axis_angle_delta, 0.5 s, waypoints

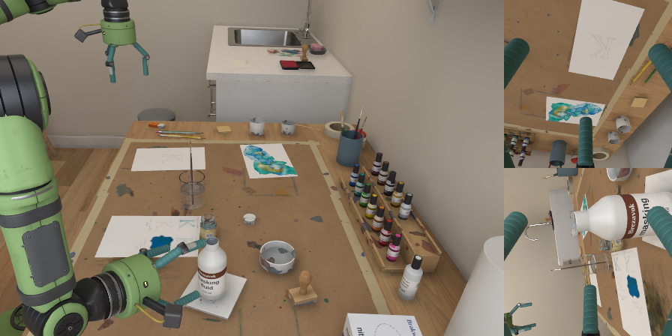R 205 -573 137, 97 0 -25, -20 -56 -80, 102. L 441 -30 293, 0 0 -100, 0 100 0, 102. Camera -114 -975 622, 66 56 -50, 67 -74 4

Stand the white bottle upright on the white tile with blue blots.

done
